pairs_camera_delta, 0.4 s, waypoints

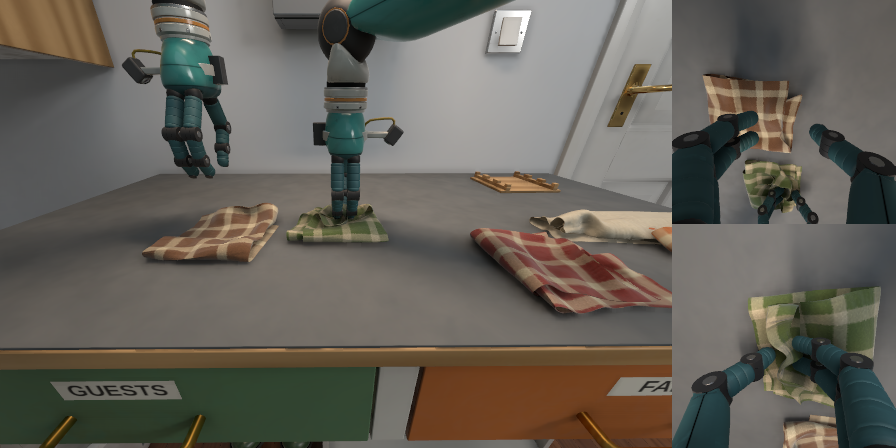R 13 -30 408, 0 87 48, 2 48 -87, 16, tips 0 -17 145, 12 16 146, -12 16 146. L -188 -95 363, 0 90 43, 3 -43 90, 52, tips 0 35 146, 12 -34 147, -12 -34 146. Base. Head 0 25. Camera 345, 0 -91 -42

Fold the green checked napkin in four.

R: position x=+0 y=-3 z=+6 rotation rx=+0.8 ry=-0.1 rz=+0.0 grip=+18 thumb thumb_x=+0 thumb_y=-11 thumb_z=+0 index index_x=+0 index_y=+11 index_z=+0 middle middle_x=+0 middle_y=+10 middle_z=+0 | L: position x=+0 y=+0 z=+0 rotation rx=+0.0 ry=+0.1 rz=+0.0 grip=+1 index index_x=+0 index_y=+0 index_z=+0 middle middle_x=+0 middle_y=+0 middle_z=+0 | base forward=+0 left=+0 turn_left=+0.0
